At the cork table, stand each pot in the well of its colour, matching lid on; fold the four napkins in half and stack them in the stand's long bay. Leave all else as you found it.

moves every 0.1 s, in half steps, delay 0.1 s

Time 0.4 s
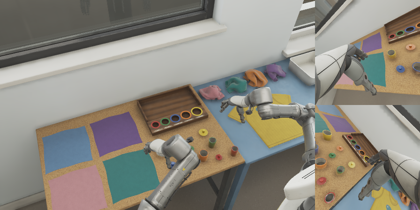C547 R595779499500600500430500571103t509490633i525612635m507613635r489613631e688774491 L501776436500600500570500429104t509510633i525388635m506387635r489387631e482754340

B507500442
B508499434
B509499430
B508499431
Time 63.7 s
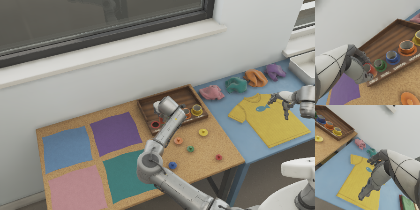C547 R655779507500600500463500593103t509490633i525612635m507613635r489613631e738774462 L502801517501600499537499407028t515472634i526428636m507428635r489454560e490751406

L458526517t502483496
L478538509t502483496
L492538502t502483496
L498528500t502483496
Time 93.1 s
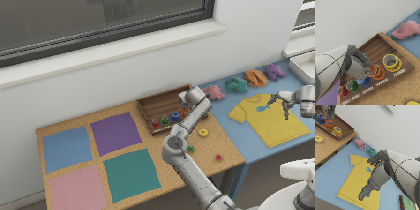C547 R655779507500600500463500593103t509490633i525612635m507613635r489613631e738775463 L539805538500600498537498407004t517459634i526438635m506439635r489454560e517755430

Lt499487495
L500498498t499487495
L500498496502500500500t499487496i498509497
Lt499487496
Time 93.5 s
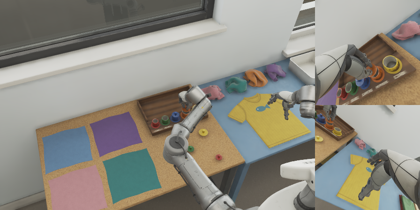C547 R655779507500600500463500593103t509490633i525612635m507613635r489613631e738775463 L539805539500600499537499407004t517459634i526438635m506439635r489454560e517756430

Lt499487496
L498498498t499486495i498508497
L500502498t499486495
L500504498t499486495
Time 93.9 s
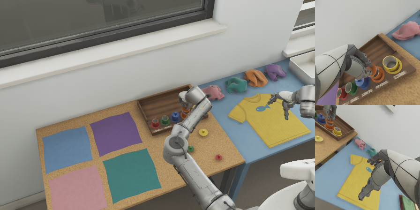C547 R655779507500600500463500593103t509490633i525612635m507613635r489613631e738775463 L539806539500600500537500407004t517459634i526438635m506439635r489454560e517756430

L500506496t499487495
L498508496t499487495
L498510496t499487495
L500510498t499487496m501504498
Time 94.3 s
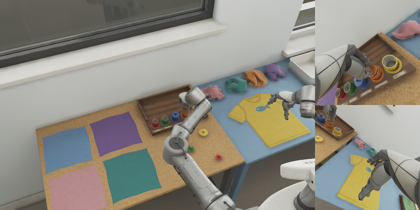C547 R655779507500600500463500593103t509490633i525612635m507613635r489613631e738775463 L539808539500600500537500407004t517459634i526438635m506439635r489454560e517757430

L500510498t499487496
L500508496t499487496
L500508496t499486495
L498508496t499486495
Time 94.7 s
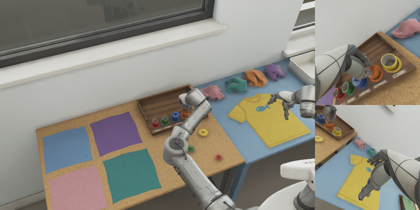C547 R655779507500600500463500593103t509490633i525612635m507613635r489613631e738775463 L539810539500600500537500407004t517459634i526439635m507438635r489454560e517758430

L498508498t499487495
L500498498t499487495
Lt499487495
Lt499487495
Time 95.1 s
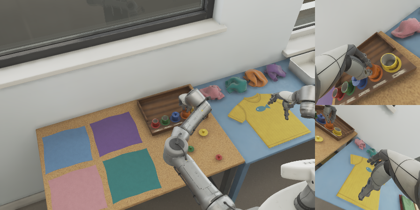C547 R655779507500600500463500593103t509490633i525612635m507613635r489613631e738775463 L540810539500600500537500407004t517459634i526439635m507438635r489454560e517759430

Lt499486495
Lt499486495
L498498496t499486496
Lt499491497i498505498m500503499
Lt500498500i500501500m500501500
Lt500501500i500499500m500499500
hold
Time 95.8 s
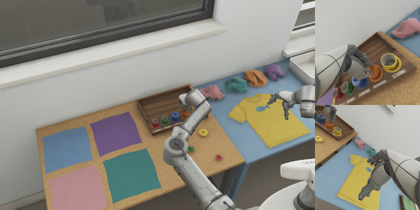C547 R655779507500600500463500593103t509490633i525612635m507613635r489613631e738775463 L539810539500600500537500407006t517460635i526438636m507438635r489454560e517759430

Lt500501500i500499500m500499500
Li500499500m500499500
Lt499504500i500496500m500496500
Lt499509499i500492499m500491500r500502504
Lt498514499i499490499m500488500r500501506
Li499493500m500493500r500501507
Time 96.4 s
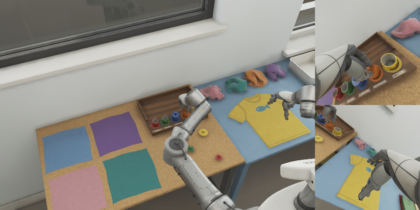C547 R655779507500600500463500593103t509490633i525612635m507613635r489613631e738775463 L539810539500600500537500407020t516467634i526431635m507430635r489455562e517759430

Lt499504500r500501506
Lt500499501i500500501m500501501r500501505
Lr500501503
hold
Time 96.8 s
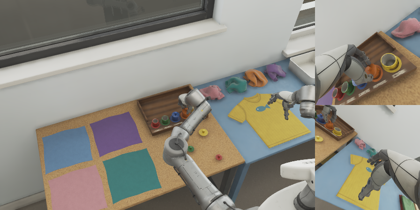C547 R655779507500600500463500593103t509490633i525612635m507613635r489613631e738775463 L539810539500600500537500407031t515473634i526426636m507426635r489456570e517759430

hold
hold
L500490496
L500478496r500500501
L502466494
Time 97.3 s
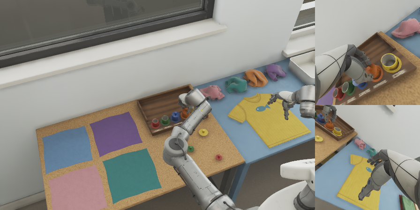C547 R655779507500600500463500593103t509490633i525612635m507613635r489613631e738775463 L539809539500600500537500407030t515473635i526426636m507426636r489457571e517759430

L506462488
L521470471
L537482453
L547496439e476492483
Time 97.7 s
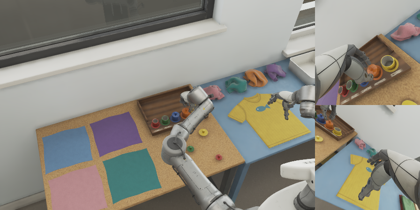C547 R655779507500600500463500593103t509490633i525612635m507613635r489613631e738775463 L543803535500600500537500407030t515473635i526426636m507426636r489456572e515755429

L550506431
L552520431
L551534437
L545542439
